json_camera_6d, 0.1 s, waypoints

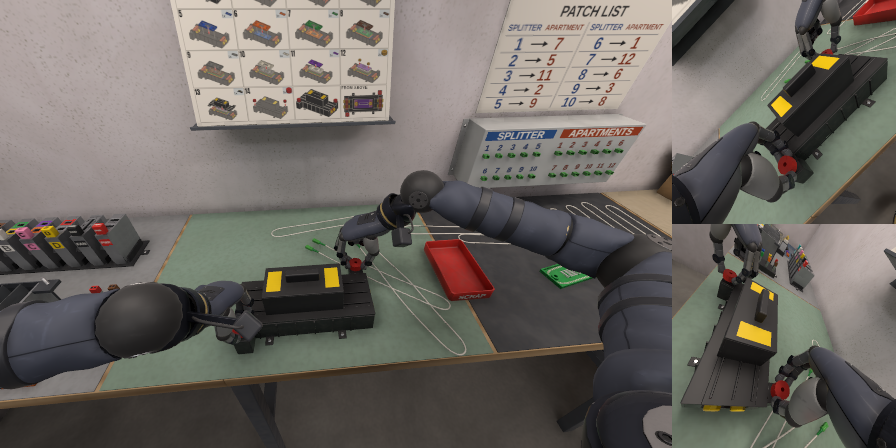R 45 86 606, 0 78 63, -95 -18 24, 19, tips 16 30 124, 24 63 125, 6 64 125, -10 40 58, -21 40 53. L -173 185 482, 0 78 63, -11 62 -78, 19, tips 16 -32 123, 24 -66 125, 6 -66 125, -10 -40 63, -21 -39 57. Base. Head -20 39. Camera 517, 0 -78 -62
{"right": {"position": [0.045, 0.086, 0.606], "rotation": [-0.300, 0.598, -0.743, -0.954, -0.185, 0.236], "gripper": 0.019, "thumb": [0.016, 0.030, 0.124], "index": [0.024, 0.063, 0.125], "middle": [0.006, 0.064, 0.125], "ring": [-0.010, 0.040, 0.058], "little": [-0.021, 0.040, 0.053]}, "left": {"position": [-0.173, 0.185, 0.482], "rotation": [0.994, 0.068, -0.087, -0.111, 0.622, -0.775], "gripper": 0.019, "thumb": [0.016, -0.032, 0.123], "index": [0.024, -0.066, 0.125], "middle": [0.006, -0.066, 0.125], "ring": [-0.010, -0.040, 0.063], "little": [-0.021, -0.039, 0.057]}, "base": [0.000, 0.000, 0.000], "head": [-0.357, 0.675]}

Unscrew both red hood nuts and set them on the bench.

{"right": {"position": [0.046, 0.084, 0.608], "rotation": [0.293, 0.600, -0.744, -0.956, 0.187, -0.226], "gripper": 0.005, "thumb": [0.014, 0.045, 0.119], "index": [0.023, 0.056, 0.123], "middle": [0.006, 0.055, 0.122], "ring": [-0.010, 0.041, 0.058], "little": [-0.021, 0.040, 0.053]}, "left": {"position": [-0.173, 0.184, 0.483], "rotation": [0.880, -0.295, 0.372, 0.474, 0.545, -0.691], "gripper": 0.005, "thumb": [0.017, -0.046, 0.119], "index": [0.023, -0.059, 0.123], "middle": [0.006, -0.057, 0.122], "ring": [-0.010, -0.040, 0.061], "little": [-0.021, -0.040, 0.055]}, "base": [0.000, 0.000, 0.000], "head": [-0.351, 0.675]}
